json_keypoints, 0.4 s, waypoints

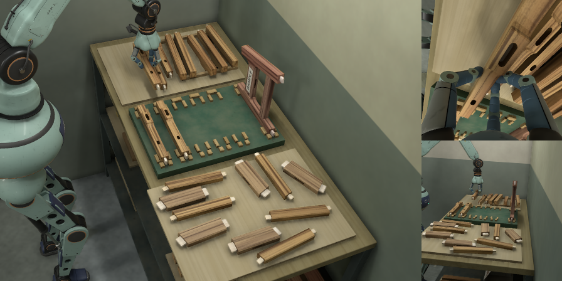R 456 162 84, 1 0 -100, 100 -1 1, 17, tips 0 -25 146, 6 11 141, -5 11 140. Base. Camera -10 -1339 1315, 31 62 -72, 92 -39 7
{"arm": {"points": [455.0, 161.9, 204.2, 437.5, 162.6, 84.1, 474.4, 162.1, 84.4], "thumb": [0.0, -24.9, 145.7], "index": [6.4, 10.8, 140.6], "middle": [-4.8, 10.9, 140.4]}, "base": [0.0, 0.0, 0.000]}

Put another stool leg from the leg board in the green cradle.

{"arm": {"points": [485.7, 15.8, 225.3, 472.1, 12.7, 105.6, 494.4, 12.2, 105.1], "thumb": [0.0, 6.8, 128.0], "index": [-10.6, -10.1, 123.6], "middle": [11.2, -11.0, 123.4]}, "base": [-0.2, 0.0, 0.000]}
